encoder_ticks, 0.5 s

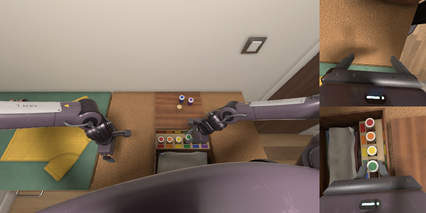R joints 62 66 -114 104 -26 -2 41, 356 -225 74, 9 42 -90, 97 -23 -1, 31. L joints 89 33 -126 109 -55 -13 60, 371 139 137, 0 0 -100, -97 23 0, 110. Torso joints 882. Base. Camera 124 -17 799, 53 -12 -84, -23 -97 0
2759,2801,755,3228,1747,2026,2510,31,3057,2418,611,3292,1425,1905,2729,110,882,0,0,2048

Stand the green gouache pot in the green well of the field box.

2748,2790,754,3211,1758,2030,2504,28,3057,2418,611,3292,1425,1904,2729,110,882,0,0,2048
